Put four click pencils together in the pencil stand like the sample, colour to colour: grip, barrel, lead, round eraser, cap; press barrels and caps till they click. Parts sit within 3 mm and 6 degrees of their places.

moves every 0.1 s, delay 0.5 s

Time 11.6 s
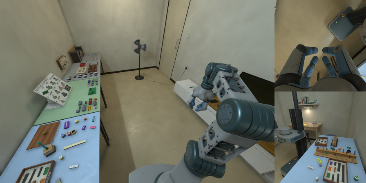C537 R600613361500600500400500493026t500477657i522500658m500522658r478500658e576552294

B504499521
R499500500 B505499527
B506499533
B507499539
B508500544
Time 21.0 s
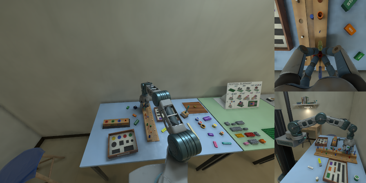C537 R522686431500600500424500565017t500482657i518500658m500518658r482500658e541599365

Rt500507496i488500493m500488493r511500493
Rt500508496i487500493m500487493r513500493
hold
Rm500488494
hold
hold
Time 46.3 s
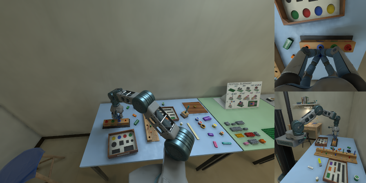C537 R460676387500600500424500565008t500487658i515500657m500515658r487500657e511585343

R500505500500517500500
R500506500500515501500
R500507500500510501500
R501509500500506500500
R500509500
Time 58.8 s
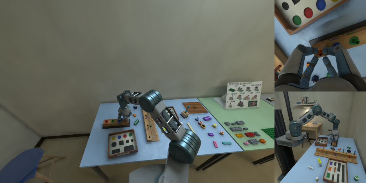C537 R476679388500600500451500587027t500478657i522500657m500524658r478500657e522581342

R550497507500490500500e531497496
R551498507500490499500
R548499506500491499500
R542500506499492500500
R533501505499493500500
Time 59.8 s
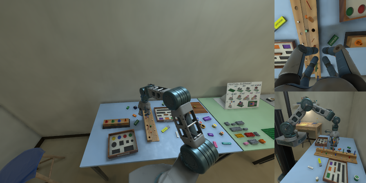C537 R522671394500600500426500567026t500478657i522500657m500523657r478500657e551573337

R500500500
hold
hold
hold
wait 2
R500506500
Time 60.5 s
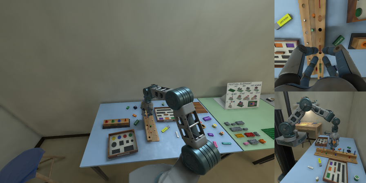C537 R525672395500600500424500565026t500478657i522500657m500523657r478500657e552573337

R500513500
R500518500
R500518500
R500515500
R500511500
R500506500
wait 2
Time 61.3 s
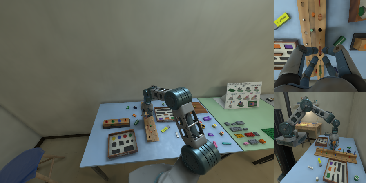C537 R525678394500600500424500565026t500478657i522500657m500523657r478500657e551575339

Rt500504500i496500500m500495500r504500500
hold
Rt500504500m500495500r504500500
Rt500505500i496500500m500495500r504500500
Ri496500500m500495500r504500500
Rt500505500m500495500r504500500
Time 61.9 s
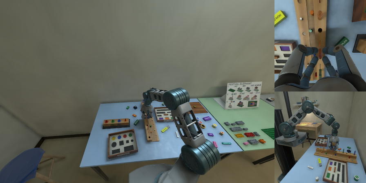C537 R525682395500600500424500565024t500479657i521500657m500522657r478500657e551577340

Rt500505500i496500500m500495500r505500500
Rt500499500i498500500m500500499r505500500
Rt500502500i499500500m500497499r501500500
Rt500507496i491500495m500489494r508500495
Rt500513493i483500490m500481490r516500490
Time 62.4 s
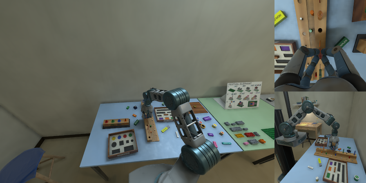C537 R525682395500600500424500565010t500486658i516500657m500515658r485500657e551577340

Rt500516490i478500486m500476485r522500486
Rt500515491r520500487
Rt500514492r520500488
Rm500477486
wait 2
R500489500
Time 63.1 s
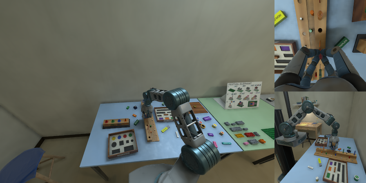C537 R525682395500600500424500565007t500488657i514500657m500514658r488500656e551577340

R499476500
R492465499
R483461498
R467468497
R455480495e479500499
R448491494e473505503
R447496494e471508505
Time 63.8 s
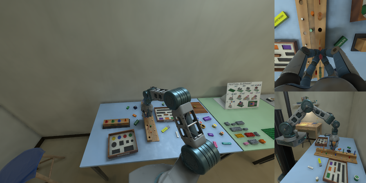C537 R524675395500600500424499565007t500488657i514500657m500514657r488500656e551573338

R446498494
R446499494
R446500494
R447499495
R447499494
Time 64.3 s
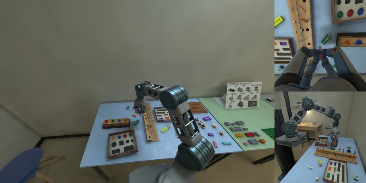C537 R504663392500600500424500565007t500488657i514500657m500514657r488500656e540572337

R447499494
R447499494
R447499495
R446499494t500513493i479501487m501476486r519501489e460520504
R447499494i479501487m501476486r519501489e459519503
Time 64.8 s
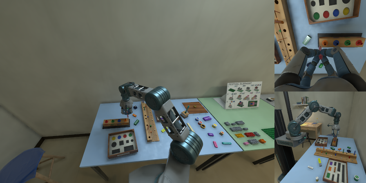C537 R476662389500600500424500566007t500488657i514500657m500514657r488500656e522576341

R452499495i479501487m501476486r519501489e461517502
R458500495i479501487m501476486r519501488
R471504496i479501487m501476485r519501488
R482506498i479501487m501476486r519501489
R492505500i479501487m501476486r519501489
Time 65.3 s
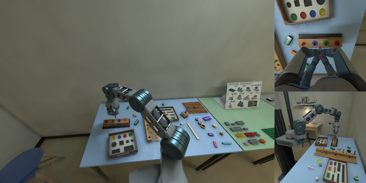C537 R447662386500600500424500565007t500488657i514500657m500514657r488500656e501585343

Ri479501487m501476486r519501489
Ri479501487m502476485r519501488
Ri479501487m502476485r519501488
Ri479501487m502476485r519501488
Ri479501487m502476485r519501489
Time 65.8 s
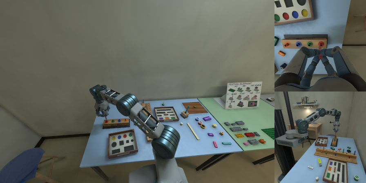C537 R430663385500600500424500565007t500488657i514500657m500513658r488500656e489591343

Ri479501487m502476485r519501489
Ri479501487m502476485r519501489
Ri479501487m502476485r519501489
Ri479501487m502476485r519501489
Ri479501487m502476485r519501489
Ri479501487m502476485r519501489
R500504499i479501487m502476485r519501489
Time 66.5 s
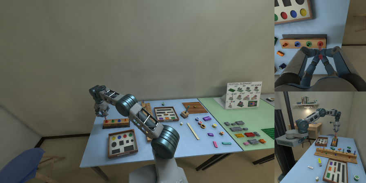C537 R430664385500600500424500565007t500488657i514500657m500513658r488500656e489591343

R499508499i479501487m502476485r519501489
R499508500i479501487m502476485r519501489
R500506500i479501487m502476485r519501489
R501504500i478501487m502476485r519501489
R500503500t501513493i478501487m502476485r519501489
R500504500t501513493i478501487m502476485r519501489
R500504500t501513493i479501487m502476485r519501489
Rt501513493i479501487m502476485r519501489
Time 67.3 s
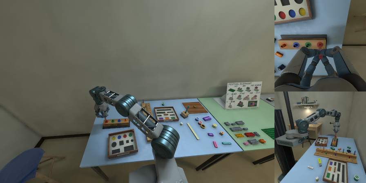C537 R430667384500600500424500565007t500488657i514500657m500513658r488500656e489592343

R500501500t501513493i478501487m502476485r519501489
Rt501513493i478501487m502476485r519501489
Rt501513493i478501487m502476485r519502489
R500501500t501513493i478501487m502476485r519502489
R501504500t501513493i478502487m502476485r519502489
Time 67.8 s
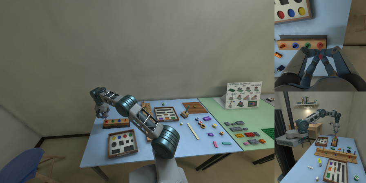C537 R430668385500600500424500565007t500488657i514500657m500513658r488500656e489592344

R502507500t501513493i478502487m503476485r519502489
R502508500t501513493i478502487m503476485r519502489
R501510500t501513493i478502487m503476485r519502489
R500510500t501513493i478502487m503476485r519502489
R501510500t501513493i479502487m503476485r519502489
Rt501513493i479502487m503476485r519502489
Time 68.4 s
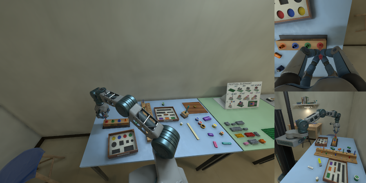C537 R430669385499600500424499565007t500488657i514500657m500513658r488500656e489592344

Rt500514492i479500488m500477486r520500488
R502505500
R502500500
R501500500
hold
hold
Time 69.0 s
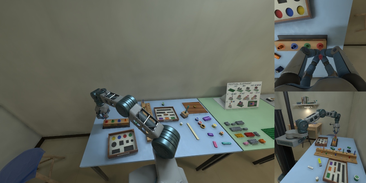C537 R430671385499600501424499565007t500488657i514500656m500513657r488500656e488593344

Rt500507496i489500494m500488493r510500494
Rt500501500i499500500m500500499r499500500
Rt500498500i502500500m500502500r498500500
Rt500496500i504500500m500504500r496500500
Rt500492500i508500500m500507500r493500500
Rt500492500i508500500m500508500r492500500
Ri504500501m500505500r495500501
Rt500498500i501500500m500502500
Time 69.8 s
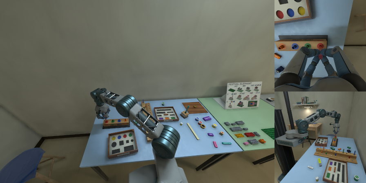C537 R430670384500600500424500565010t500486657i515500657m500515658r486500657e489592344

R500493500
R500482500
R507473503
R520471508
R535477514e527488505
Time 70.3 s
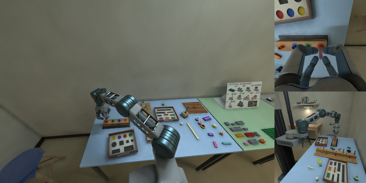C537 R430670384500600500424500565026t500478657i523500658m500523658r479500657e489593344

R545490519
R550501521r499500500
R551505521
R551506521
R551506521
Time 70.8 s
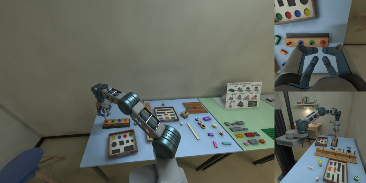C537 R438659388499600500424499565026t500478657i522500657m500523658r479500658e496587344

R551506521
R551506520
R551506520e530500506
R551505521e530502506
R551505521
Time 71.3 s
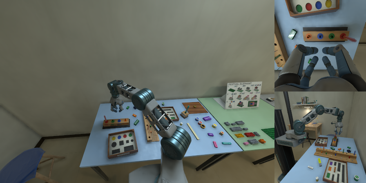C537 R465661399499600500424499565026t500478657i522500657m500523658r478500658e514582347

R550505521
R550506521
R551506521
R548508520
R543511518
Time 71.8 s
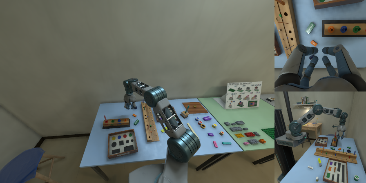C537 R492663410499600500424500565026t500478657i522500657m500523658r478500658e530581350

R532513513
R519514508
R508512503
R502506501
hold
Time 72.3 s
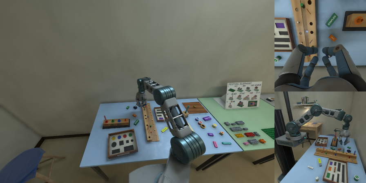C537 R517668420499600500424500565026t500478657i522500657m500523658r478500658e543584355

hold
hold
hold
hold
hold
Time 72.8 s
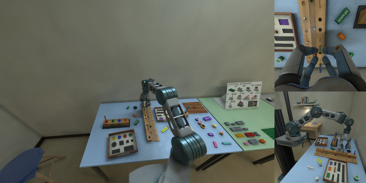C537 R523672422500600500424500565026t500478657i522500657m500523658r478500658e545586357

R500506500e501506501
R500513500
R500518500
R500519500
R500516500
R500511500
R500506499
hold
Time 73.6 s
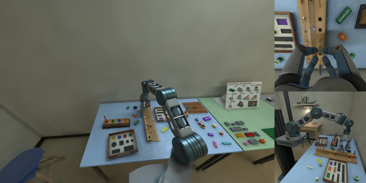C537 R523677422500600500424500565026t500478657i522500657m500523658r478500658e545588358

hold
hold
Rt500504500i496500500m500495500r505500500
hold
Rt500504500i496500500m500495500r505500500
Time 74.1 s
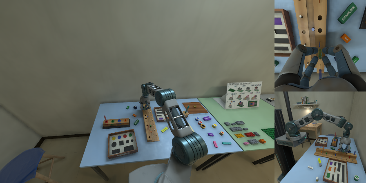C537 R523682422500600500424500565026t500478657i522500657m500523658r478500658e545590359

Rt500504500i496500500m500495500r506500500
Rt500504500i496500500m500495500r505500500
Rt500504500i496500500m500495500r506500500
Rt500504500i496500500m500495500r506500500
Rt500502499i497500499m500496498r504500498
R500500500t500507496i488500494m500487493r512500493
Rt500512493i480500488m500480487r520500487
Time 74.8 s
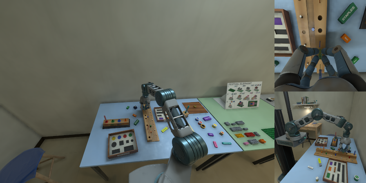C537 R523682422500600500424500565014t500483657i517500657m500516658r484500658e545590358

Rt500514492i478500486m500478486r522500486
hold
hold
R500488500r520500487
R499475500
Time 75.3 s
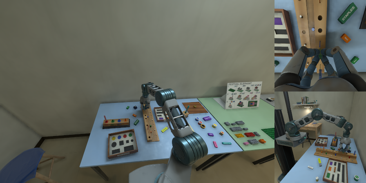C537 R523682422500600500424500565008t500486657i515500657m500513657r488500657e545590358

R492464496
R483461492
R469468485
R458480480e482491488
R452491478
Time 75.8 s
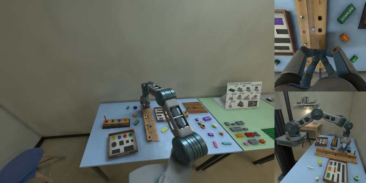C537 R523677422500600500424500565007t500486656i515500657m500512657r489500657e545588357

R451496477
R450498477
R450499476
R451499477
R452498477m501480488
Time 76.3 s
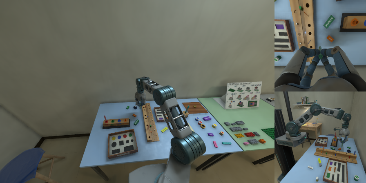C537 R506663414500600500424500565007t500486656i515500657m500512657r489500657e538581351

R451498476e472504494
R450498476e472506493
R451499477e470505494
R452499477e470506494
R455499479t500512493m501480488r519499488
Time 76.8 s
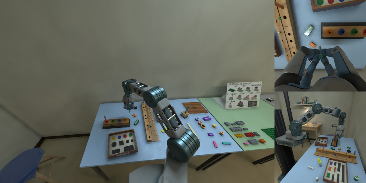C537 R479662402500600500424500566007t500486656i515500657m500512657r489500657e523580347

R461500482m501480488r519499488
R472503487i478499486m501480488r519499488
R483506492i478499486m501480488r520499488
R493505497i478499487m502480488r520499488
Ri478499487m502480488r520499488
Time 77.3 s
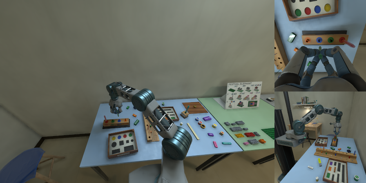C537 R454662390500600500424500565007t500487656i515500657m500512657r489500657e508583344

Ri478499487m502480488r520499488
R501499500i478499487m502480488r519499488
Ri478499487m502480488r519499488
Ri478499486m502480487r519499488
Ri478499486m502480487r519499488
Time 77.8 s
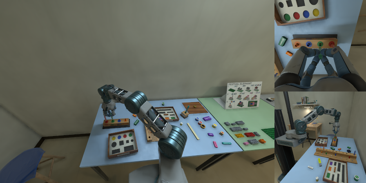C537 R445664386500600500424500565007t500486656i514500657m500512657r488500657e502585343

Ri478499486m502480488r519499488
Ri478499486m502480488r519499488
Ri478499486m502480488r519499488
Ri478499486m502480488r519499488
Ri478499486m502480488r519499488
Ri478499486m502480488r519499488
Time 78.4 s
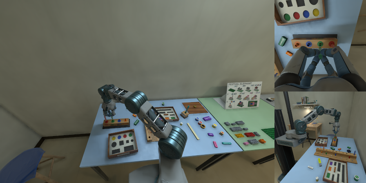C537 R445663386500600500424500565007t500486656i514500657m500512657r488500657e502585343

R500503499i478499486m502481488r519499488
R500508499i478499486m502481488r519499488
R500510499i478499486m502481488r519499488
R499507500i478499486m502480488r519499488
R500505500i478499486m502480488r519499488
R500504500t501512493i478499486m502480488r519498488
R500504500t501512493i478498486m502480488r519498488
R500504500t501512493i478498486m502480488r519498488
R500503500i478498486m503481488r519498488
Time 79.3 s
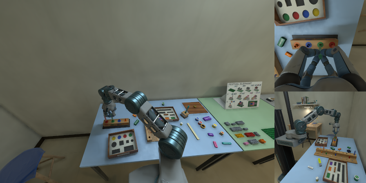C537 R445666385500600500424500565007t500486656i514500657m500512657r488500657e502586343

Ri478498486m503481488r519498488
Ri478498486m503481488r519498488
Ri478498486m503481488r519498488
Rt501512494i478498487m503481489r519498489
R500503500t501512494i478498487m503481489r519498489
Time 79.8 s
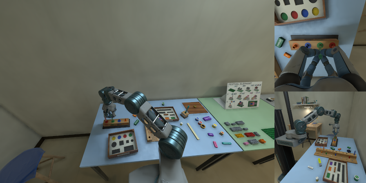C537 R445668386500600500424500565007t500486656i514500657m500512657r488500657e501586343

R501506501t501512494i478498487m503481489r519498489
R501509501i478498486m503481488r519498488
R501510501i478498486m503481488r519498488
R501511500i478498486m503481488r519498488
R501512500t501512494i478498487m503481489r519498489
Rt501512494i478498486m503481489r519498489
R501510500i478498486m503481489r519498489
R500507500t500513493i480500488m500480487r521500487
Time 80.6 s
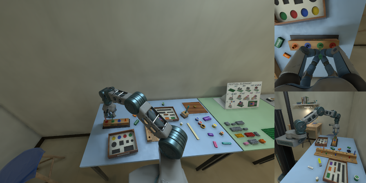C537 R445670386499600500424499565007t500486656i514500656m500512656r488500657e501587344

R501502499
R501500500
R501500500
hold
hold
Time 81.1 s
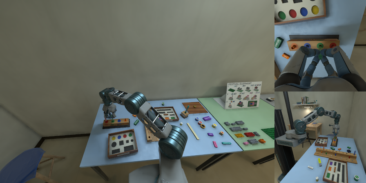C537 R445671386499600500424499565006t500486656i514500656m500512656r489500656e501587344

Rt500507497i489500495m500490495r511500495
Rt500501500i499500500m500501500r499500500
Rt500498500i502500500m500502500r498500500
Rt500496500i504500500m500504500r496500500
Rt500495499i505500499m500504499r496500499
Rt500496500
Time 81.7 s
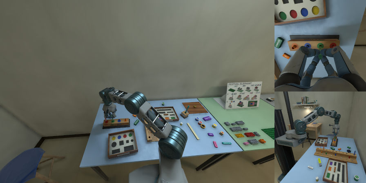C537 R445670386500600500424500565007t500486656i515500656m500512656r488500656e501587343

Ri502500500m500504500r495500500
Rt500498501i501500501m500504501r495500501
R500493500i501500501
R500482500t500498501i501500501m500503501
R505473505
